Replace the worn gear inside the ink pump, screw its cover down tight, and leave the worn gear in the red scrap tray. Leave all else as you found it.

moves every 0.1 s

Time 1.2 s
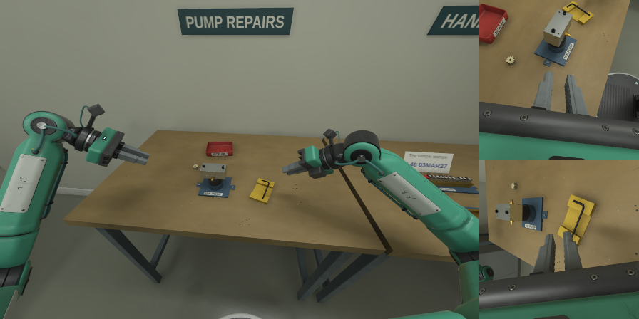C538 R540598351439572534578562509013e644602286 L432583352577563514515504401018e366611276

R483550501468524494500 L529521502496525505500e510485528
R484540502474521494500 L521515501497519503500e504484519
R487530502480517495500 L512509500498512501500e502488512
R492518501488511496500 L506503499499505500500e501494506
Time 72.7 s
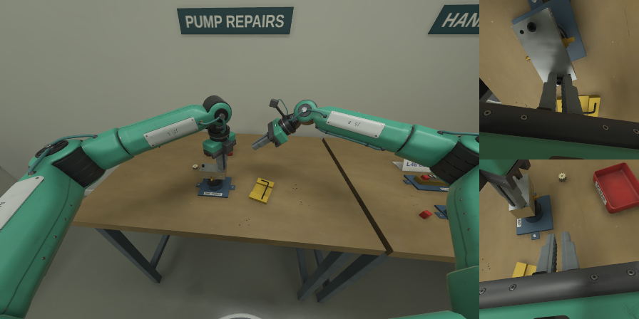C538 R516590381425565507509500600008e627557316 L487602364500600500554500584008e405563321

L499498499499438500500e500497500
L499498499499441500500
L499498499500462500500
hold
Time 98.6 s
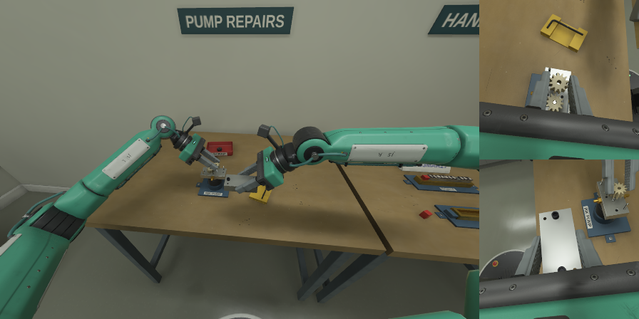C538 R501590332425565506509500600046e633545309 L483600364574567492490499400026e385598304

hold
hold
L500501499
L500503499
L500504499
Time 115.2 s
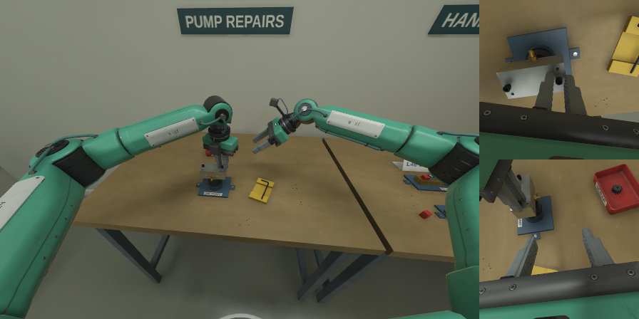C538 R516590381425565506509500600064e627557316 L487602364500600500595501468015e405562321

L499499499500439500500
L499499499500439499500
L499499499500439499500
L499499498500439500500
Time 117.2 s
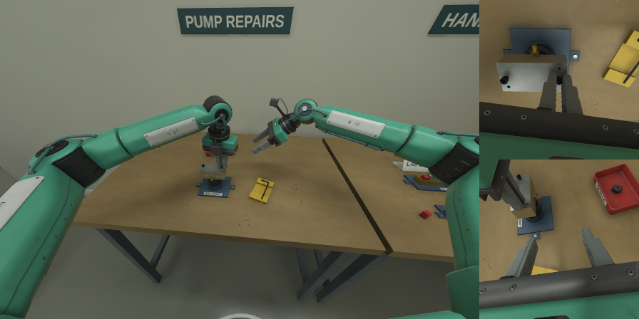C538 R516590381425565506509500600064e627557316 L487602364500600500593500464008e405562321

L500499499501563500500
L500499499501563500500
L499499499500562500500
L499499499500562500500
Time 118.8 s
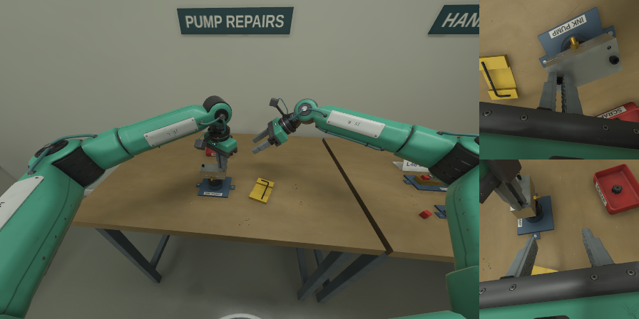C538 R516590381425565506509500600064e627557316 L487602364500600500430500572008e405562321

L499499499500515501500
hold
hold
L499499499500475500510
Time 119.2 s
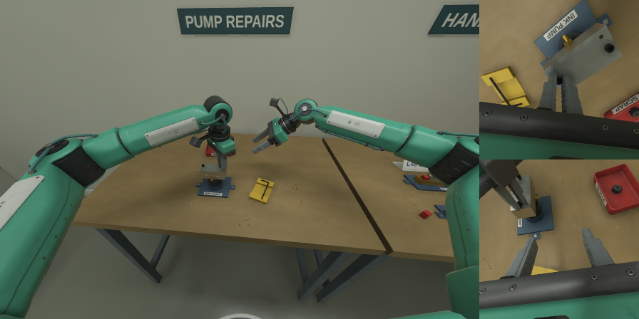C538 R516590381425565506509500600064e627557316 L487602364499600500440500580008e405562321

L499499499500450500507
L500499499500438500500
L500499498501438500500
L499499498500438500500
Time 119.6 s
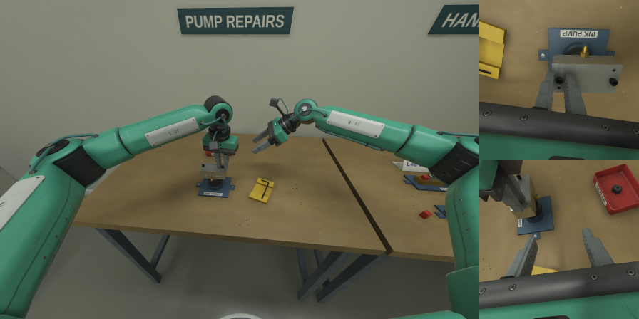C538 R516590381425565506509500600064e627557316 L487602364499600500401499515015e405562321

L499499499500437499500
L499499500500437499500
L499499499500438500500
L499499499500438500500
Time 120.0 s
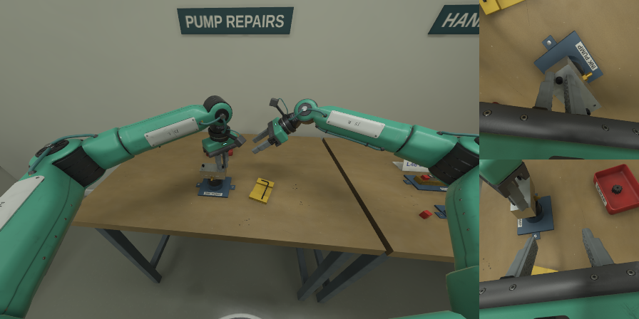C538 R516590381425565506509500600064e627557316 L487602364500600500427500432015e405562321

L500499499500437500500
L500499499500437499500
L499499498500438499500
L499499498500438500500
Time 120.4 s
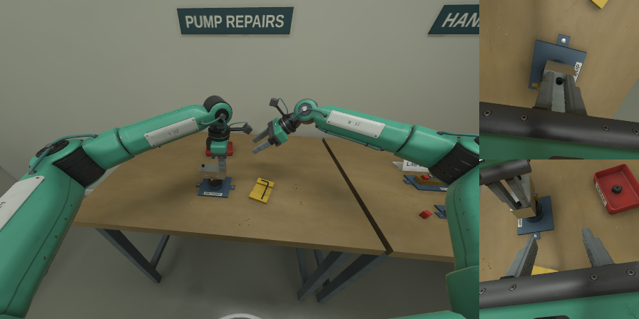C538 R516590381425565506509500600064e627557316 L487602364500600500508500400015e405562321

L499499499500438500500
L499499499500438500500
L499499499500438500500
L499499499500437500500
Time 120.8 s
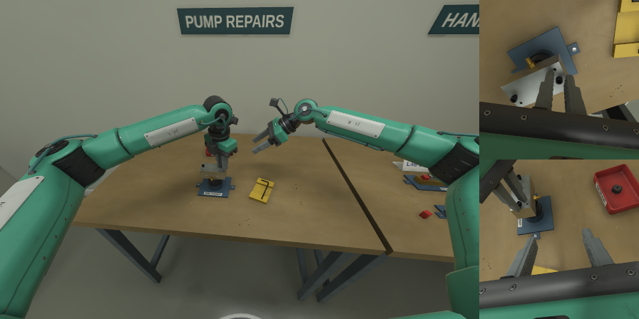C538 R516590381425565506509500600064e627557316 L487602364500600500583500444015e405562321

L500499499500438500500
L499499499500438500500
L499499499500438500500
L499499499500437500500
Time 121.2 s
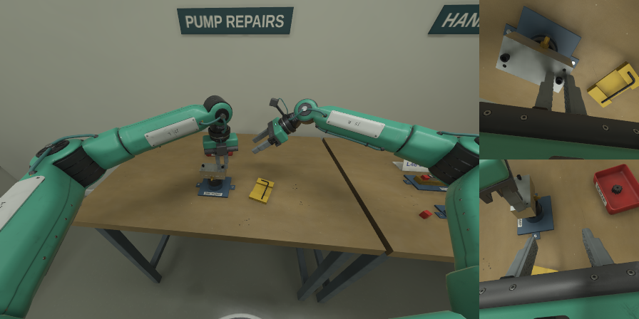C538 R516590381425565506509500600064e627557316 L487602364499600500596500529015e405562321

L499499499500437499500
L499499499500438499500
L499499499500442500500
L500499498500463500500
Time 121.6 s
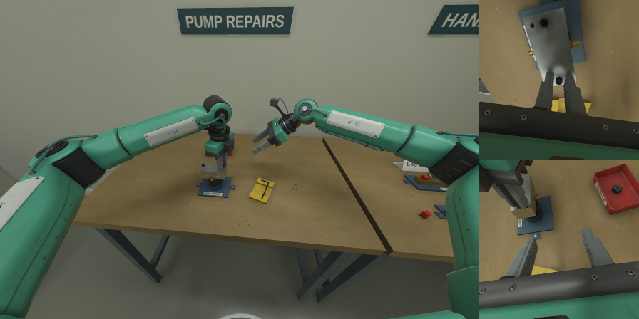C538 R516590381425565506509500600064e627557316 L487602364500600500538500592015e405563321

L500499498500485500500
L499499499
hold
L499499499500504500485
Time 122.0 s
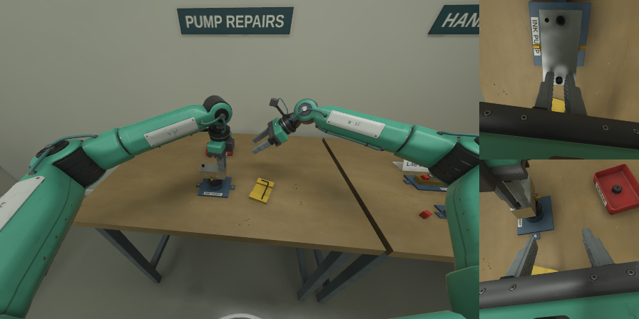C538 R516590381425565506509500600064e627557316 L487602364500600500526500597015e405563321

L499499499500525500500
L499500499500548500500
L499500499501560500500
L499500499501562500500
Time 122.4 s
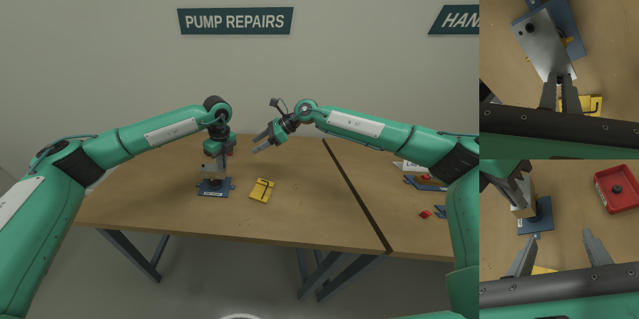C538 R516590381425565506509500600064e627557316 L487602364500600500573500568008e405563321

L499500499500562500500
L499500499500563501500
L499500499501562500500
L499500499501562500500
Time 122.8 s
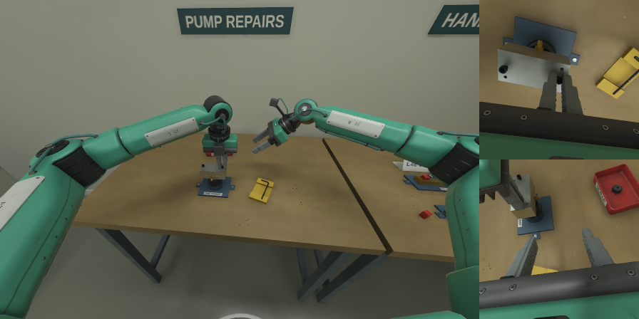C538 R516590381425565506509500600064e627558316 L487602364500600500599500485008e405562321

L499500499500563500500
L499500499500563500500
L499500499500562500500
L499500499501562500500
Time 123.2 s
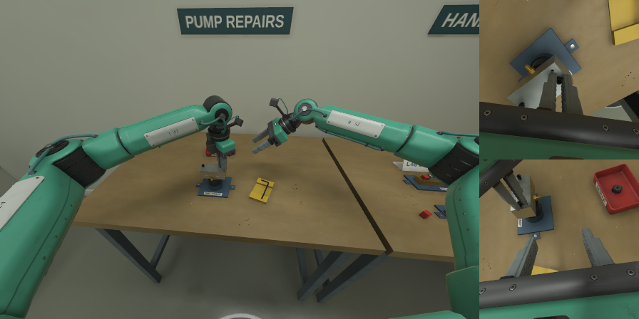C538 R516590381425565506509500600064e627558316 L487602364500600500550500413008e405562321

L499500499501562500500
L499500499501562500500
L499500499500563500500
L499500499500562501500
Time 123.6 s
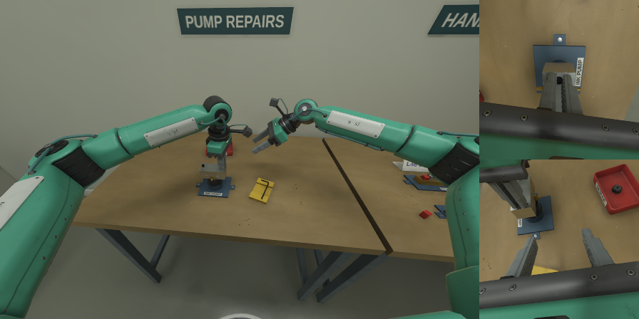C538 R516590381425565506509500600064e627558316 L487602364500600500464500407008e405562321

L499500499501562501500
L499500499501562500500
L499500499500563500500
L499500499500563500500
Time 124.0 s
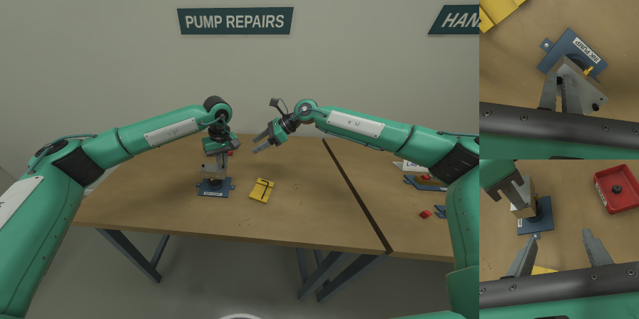C538 R516590381425565506509500600064e627558316 L487602364500600500405500470008e405562321

L499500499500562500500
L499500499500562500500
L499500499500562500500
L499500499501558500500
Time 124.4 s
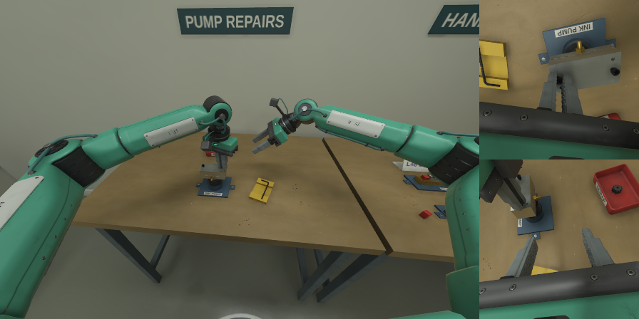C538 R516590381425565506509500600064e627558316 L487602364500600500417500556008e405562321

L499500499501538500500
hold
hold
L499500499500500501500
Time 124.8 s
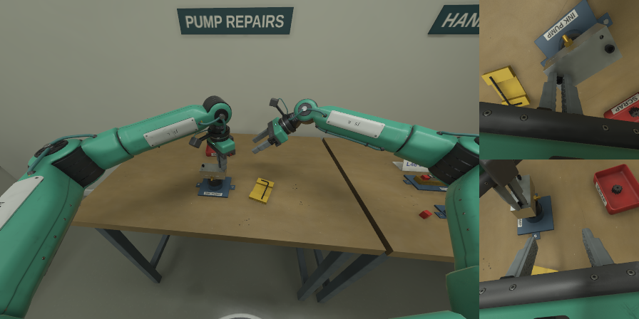C538 R516590381425565506509500600064e627558316 L487602364500600500440500580008e405562321

hold
hold
L499500499500475500510
L499500499500450500507
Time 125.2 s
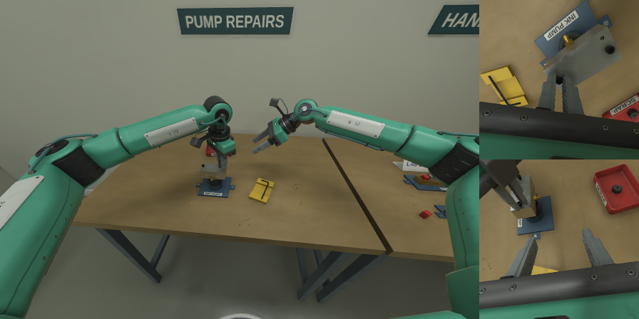C538 R516590381425565506509500600064e627558316 L487602364499600500431500573018e405562321

L500499499500438500500
L500499499500438500500
L499499499500437499500
L499499499500437499500
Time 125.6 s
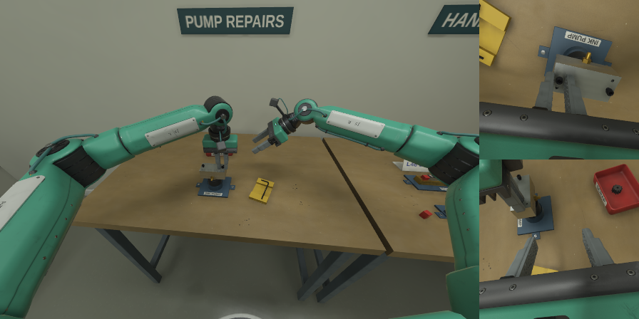C538 R516590381425565506509500600064e627557316 L487602364500600500400500492015e405562321

L499499499500438500500
L500499499500438500500
L500499499500437500500
L499499499500437500500
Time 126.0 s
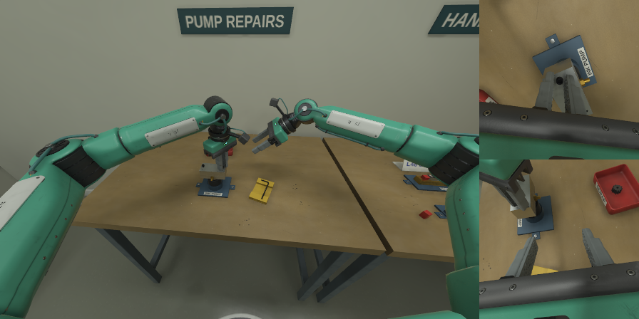C538 R516590381425565506509500600064e627557316 L487602364500600500444500417015e405562321

L499499499500437500500
L499499498500438500500
L499498498500438499500
L499499499500438499500
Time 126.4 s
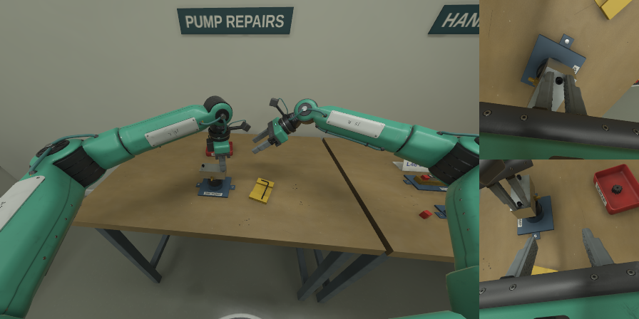C538 R516590381425565506509500600064e627557316 L487602364500600500530500405015e405562321

L499499499500437500500
R499499499 L500499499500438500500
L500499499500438500500
L499499499500438500500
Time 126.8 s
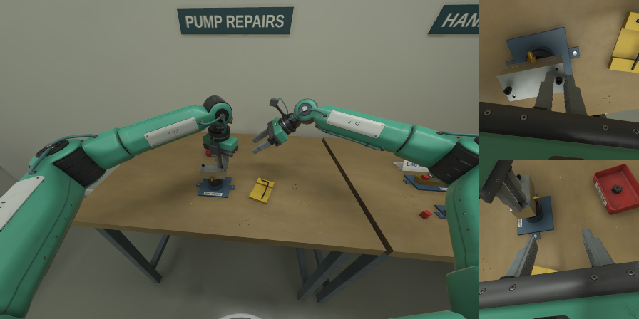C538 R515590381425565506509500600064e627557316 L487602364500600500593500464015e405562321

L499499499500437500500
L499499499500438500500
L499499499500438500500
L499499499500438500500
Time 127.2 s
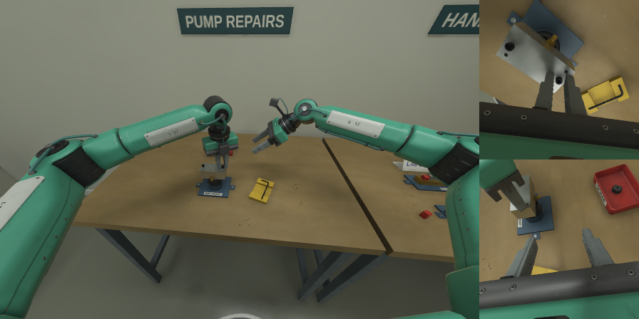C538 R516590381425565506509500600064e627557316 L487602364500600500587500550015e405562321

L499499499500437500500
L500499499500441500500
L500499499500462500500
hold
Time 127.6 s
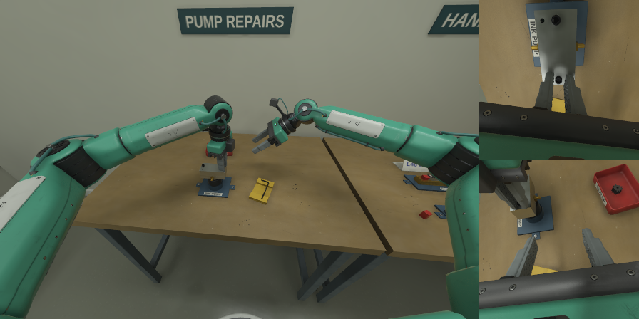C538 R515590381425565506509500600064e627557316 L487602364499600500528500596015e405563322

hold
L499499498500500500500
hold
L499499499
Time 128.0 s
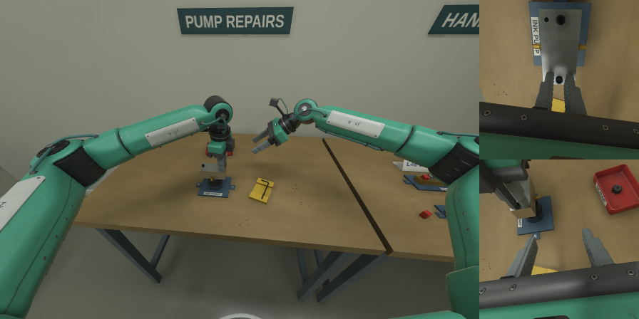C538 R515590381425565506509500600064e627557316 L487602364499600500526500597015e405562322

L499499499500504499485
L499499499500525500500
L498500499500548500500
L498500499501560500500
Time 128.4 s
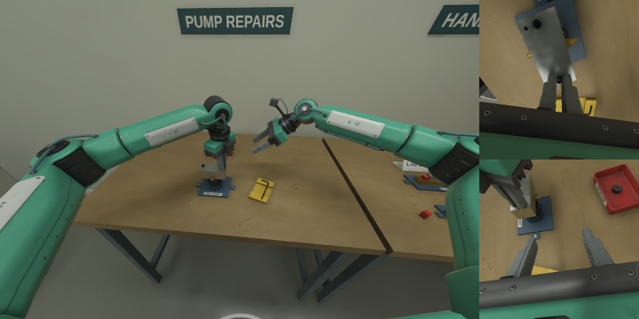C538 R515590381425565506509500600064e627557316 L487602364500600500565500576008e405563322

L498500499501562500500
L499500499500562500500
L499500500500562500500
L499500500501562500500
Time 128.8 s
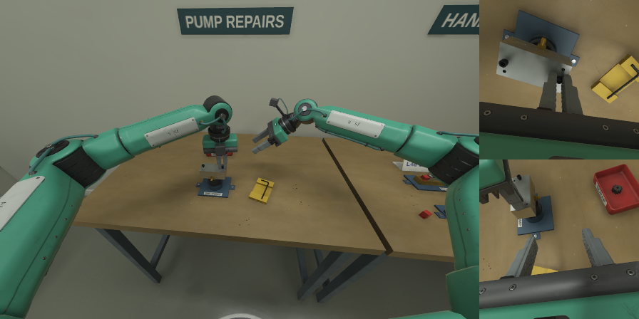C538 R515590381425565507509500600064e627557316 L487602364500600500600500497008e405563322

L499500500501563500500
L499500500501563500500
L499500500501562500500
L499500499501562500500
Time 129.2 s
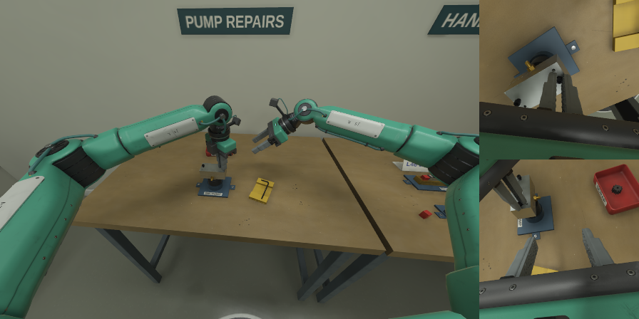C538 R515590381425565506509500600064e627558316 L487602364500600500560500420008e405562322

L499500499501562500500
L499500499500562500500
L499500499500563500500
L499500499501563500500
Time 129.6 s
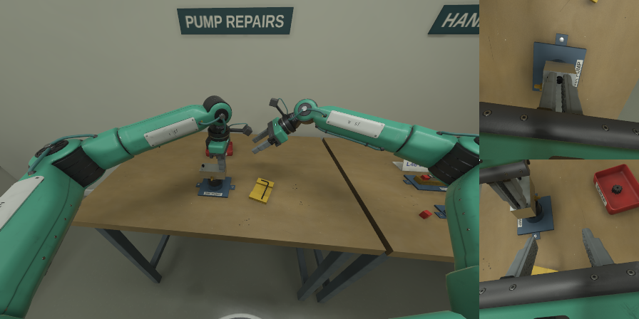C538 R515590381425565506509500600064e627558316 L487602364500600500475500403008e405562321

L499500499501563500500
L499500499501562501500
L499500499500562501500
L499500499500563501500
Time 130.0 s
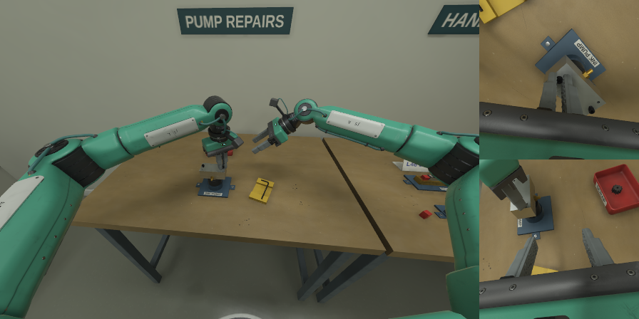C538 R515590381425565506509500600064e627558316 L487602364500600500409500459008e405562321

L499500499500563500500
L499500499500562500500
L499500499500562500500
L499500499500563500500
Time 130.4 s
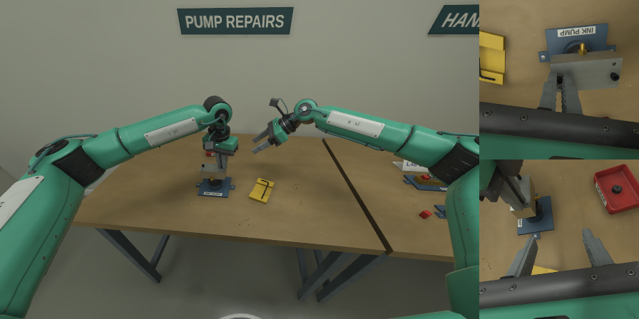C538 R515590381425565506509500600064e627557316 L487602364500600500411500547008e405562321

L499500499501558500500
L499500499501537500500
L498500499500515500500
hold
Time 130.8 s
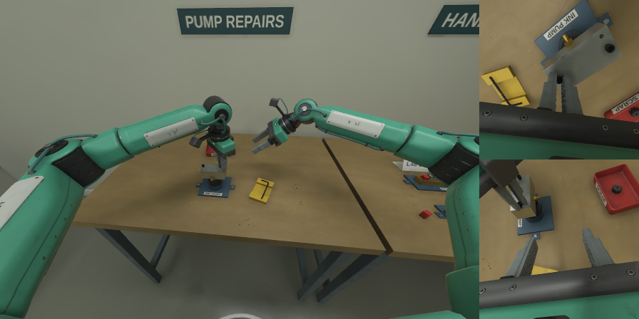C538 R515590381425565506509500600064e627558316 L487602364500600500441500580008e405562321

hold
L499500499500474500510
L499500499500449500507
L499499499500438500500
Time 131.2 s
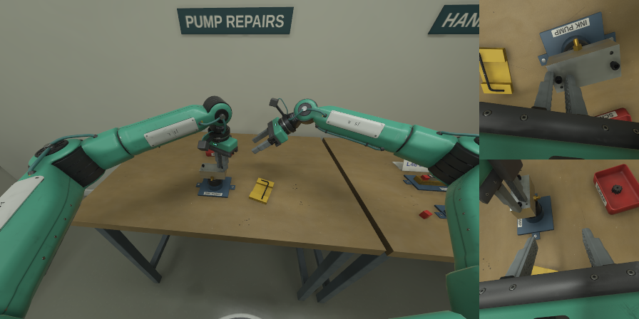C538 R515590381425565506509500600064e627557316 L487602364500600500411500546015e405562321

L499499498500438500500
L499499498500438500500
L499499499500437499500
L499499499500437499500
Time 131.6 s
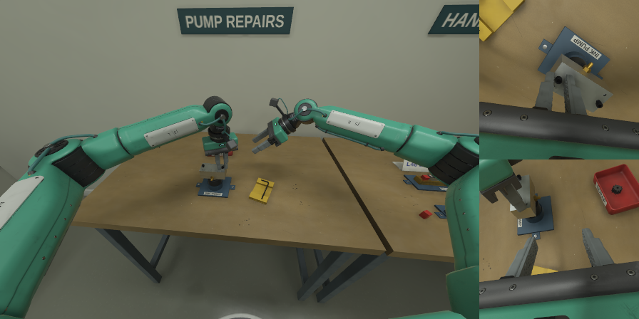C538 R515590381425565506509500600064e627557316 L487602364500600501409500459015e405562321

L499499499500438499500
L500499499500438500500
L500499499500437500500
L500499499500438499500
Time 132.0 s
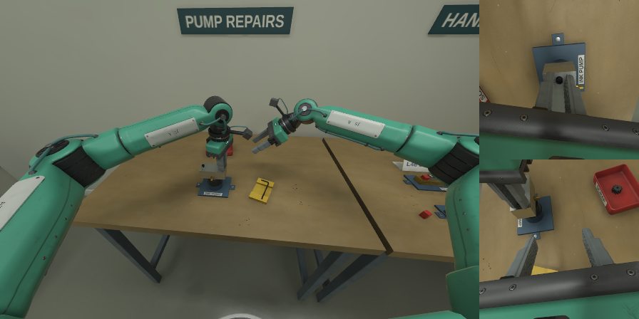C538 R515590381425565506509500600064e627557316 L487602364499600500475500403015e405562321

L499499499500437499500
L499499499500437499500
L499499499500437500500
L499500499500438500500
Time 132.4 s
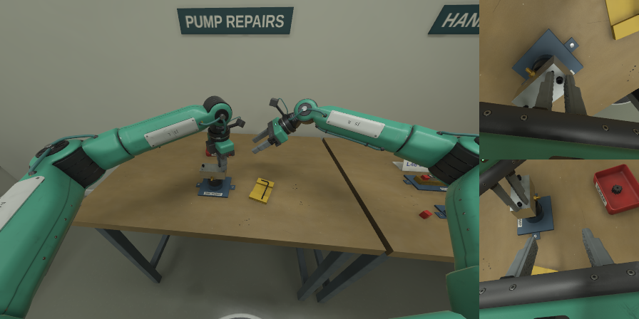C538 R516590381425565506509500600064e627557316 L487602364500600500560501420015e405563321

L499499499500438500500
L499499499500438499500
L500499499500438499500
L499500499500438500500
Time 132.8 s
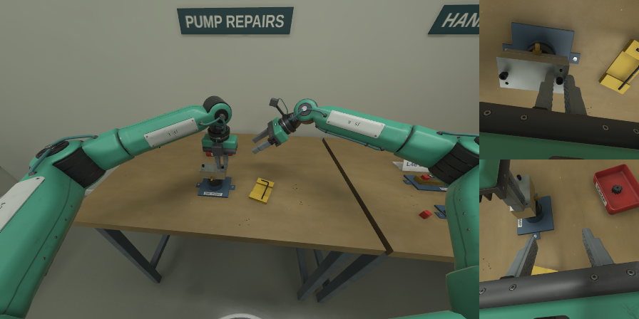C538 R516590381425565506509500600064e627557316 L487602364500600500600500497015e405563321

Re498502502 L499499499500437500500e501497500
L499499498500437500500
L500499498500438499500
L500500499500438499500
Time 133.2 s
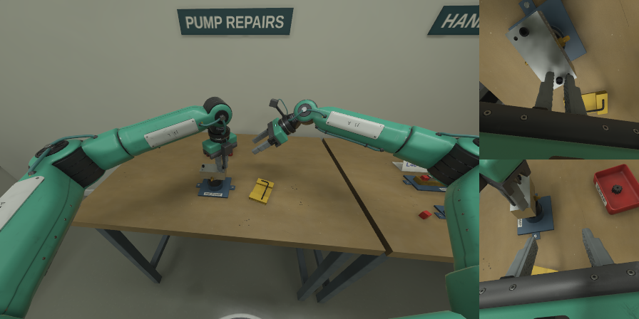C538 R515590381425565506509500600064e627558316 L487603364500600501565500576015e405563321

L499499499499441500500
L499499499499462500500
hold
hold
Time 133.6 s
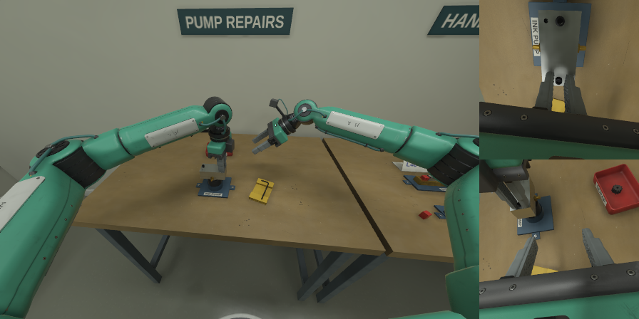C538 R515590381425565506509500600064e627558316 L487603364500600500525500597015e405563321

hold
L499499498501525500485
L500499498501550500500
L500499499500561500500
